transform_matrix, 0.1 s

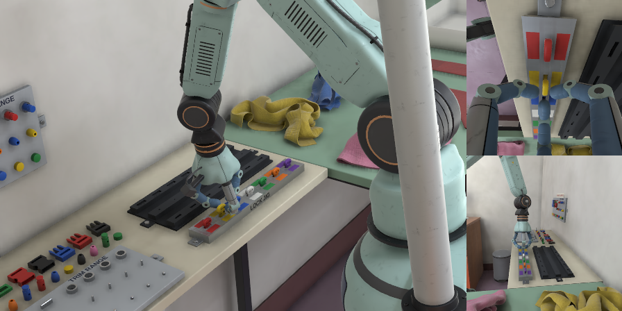R 363 -186 33, -5 -20 -98, 71 -69 10, 17, tips 0 -17 133, 14 9 133, -13 8 132. Base. Camera -176 1067 855, 34 -82 -46, -94 -34 -7
matrix: 0.697 0.715 -0.052 0.363 0.694 -0.692 -0.202 -0.186 -0.180 0.104 -0.978 0.033; gripper: 0.017; thumb: 0.000 -0.017 0.133; index: 0.014 0.009 0.133; middle: -0.013 0.008 0.132
base: 0.000 0.000 0.000

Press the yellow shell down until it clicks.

gripper: 0.016; thumb: 0.000 -0.016 0.132; index: 0.014 0.008 0.133; middle: -0.014 0.008 0.132
